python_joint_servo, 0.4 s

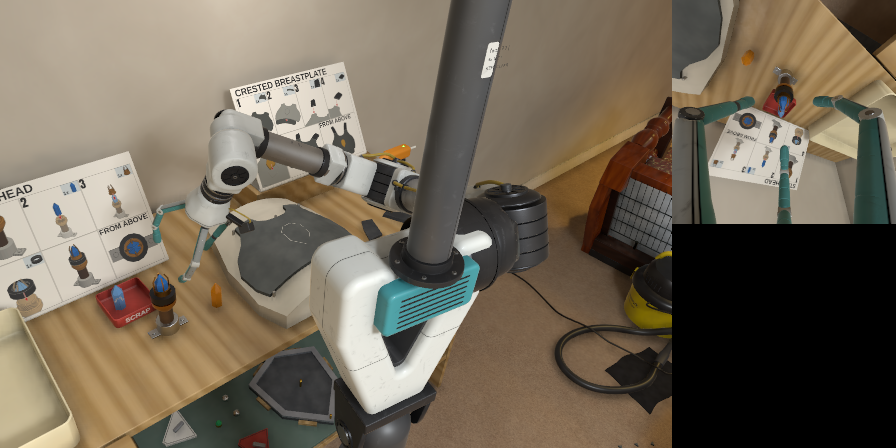R joints 66 12 -62 105 -129 97 154, 494 159 1054, 36 27 -89, -27 95 18, 100, tips 0 -57 199, 49 28 199, -48 29 199. Torso joints 439. Camera -388 365 1800, 67 -44 -60, -50 -86 7
arm.servo_j([1.145, 0.201, -1.076, 1.837, -2.253, 1.694, 2.679])
arm.gripper.move(0.100)
arm.move_thumb(0.000, -0.057, 0.199)
arm.move_index(0.049, 0.028, 0.199)
arm.move_middle(-0.048, 0.029, 0.199)
torso.move(0.439)

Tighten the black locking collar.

finish()
